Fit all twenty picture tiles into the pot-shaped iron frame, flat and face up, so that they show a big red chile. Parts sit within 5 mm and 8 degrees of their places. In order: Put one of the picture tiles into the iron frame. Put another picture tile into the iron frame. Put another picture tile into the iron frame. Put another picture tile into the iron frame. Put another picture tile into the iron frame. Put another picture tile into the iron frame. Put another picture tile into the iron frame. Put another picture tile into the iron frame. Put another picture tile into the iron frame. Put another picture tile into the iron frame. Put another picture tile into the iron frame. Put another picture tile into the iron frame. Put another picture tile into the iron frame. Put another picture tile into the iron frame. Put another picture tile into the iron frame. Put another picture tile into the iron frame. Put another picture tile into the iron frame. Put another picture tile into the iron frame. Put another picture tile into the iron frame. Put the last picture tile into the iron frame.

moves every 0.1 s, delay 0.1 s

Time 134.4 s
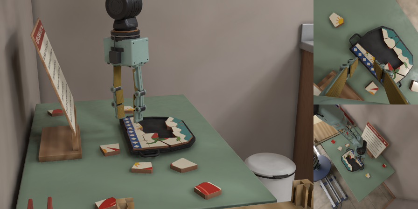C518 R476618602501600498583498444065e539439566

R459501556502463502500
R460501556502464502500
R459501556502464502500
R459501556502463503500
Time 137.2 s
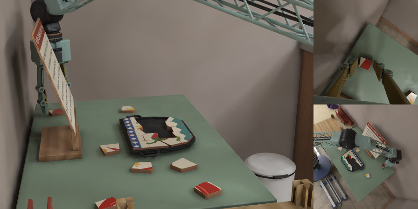C518 R408627650500600500581500559065e503506591

hold
R500500500500500500482
hold
hold
hold
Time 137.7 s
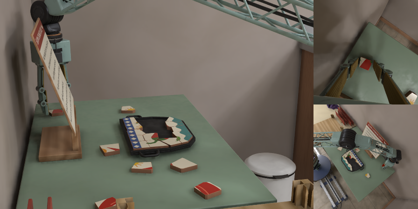C518 R408628650500600500581500559058e503506591

hold
hold
R500494500
R500487500
R503476500
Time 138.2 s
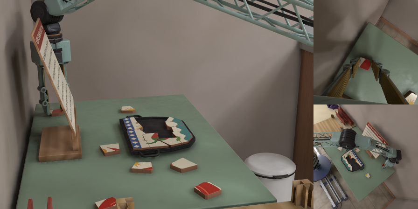C518 R408627650500600500581500559051e504505591

R507471501
R521475503500501500500
R535485504500504500500
R547494495500515500500
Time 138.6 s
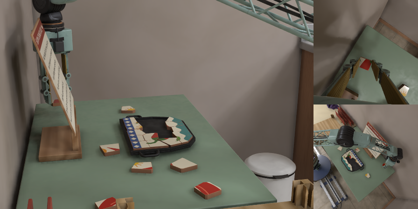C518 R411617650500600500581500558051e507497591

R550496484499527499500
R547498474499536498500
R541499470499540497500
R537499467499542497500
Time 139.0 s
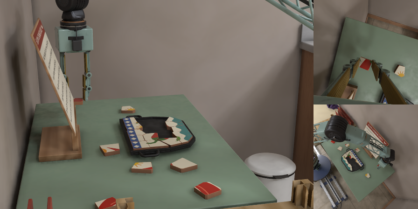C518 R431616645497600501596502528051e519474588

R536499467498542497500
R535499468498541498500
R535500468498541498500
R535500467498541498500
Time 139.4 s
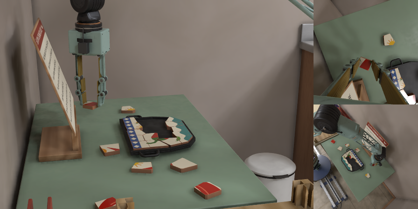C518 R446616632498600501595502469051e526459581

R535499468498541498500
R534499468498540498500
R535499468499541498500
R535500468499541498500
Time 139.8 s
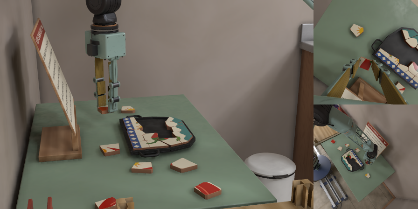C518 R460616619498600501561502421051e533448574

R535499468499540499500
R535500469498540499500
R536499468498541498500
R535500468498541498500
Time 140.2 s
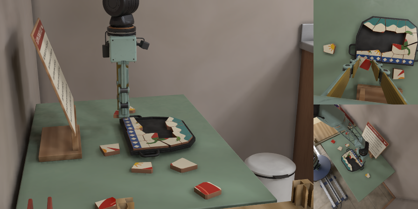C518 R477616604498600501500501400051e541437566

R535500468498541498500
R535500469498540499500
R535500469498540499500
R535501469499540499500
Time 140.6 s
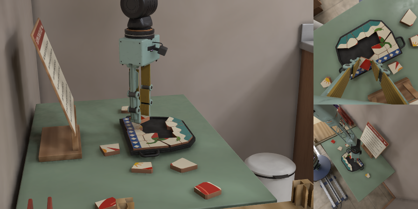C518 R490616593499600501450500413051e546432561

R533503469499540498500
R530506472498535498500
R523508479498527499500
R515507488499517499500
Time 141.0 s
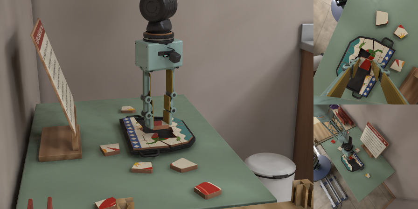C518 R505618579499600501410499457051e550426555

R507505494499508499500
R502503498
R500502500
hold
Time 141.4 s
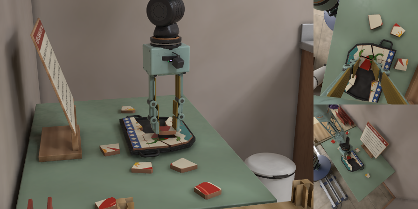C518 R508620577500600500406500467051e549427555

hold
R500501499500501500500
R501502499
R501504499
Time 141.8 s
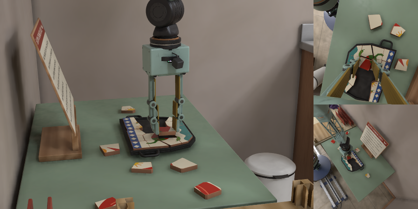C518 R508620577500600500405500468051e549427555

R500505500
R500506500
R500506500
R500504499
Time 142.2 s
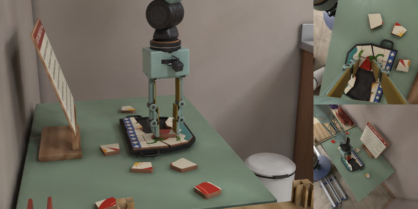C518 R508622577500600500405500468051e548428556

R499503499
R499501499
R499501499
hold
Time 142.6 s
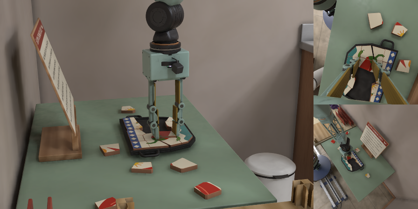C518 R507623576500600500405500468051e546429556

hold
R500501500500500500510
R500501500500500500506
hold
hold
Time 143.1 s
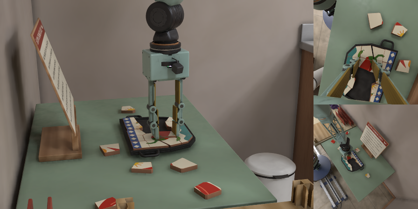C518 R507623576500600500405500468057e546429556

hold
hold
R500496500
R500491500500500500513
R498487499500498500500
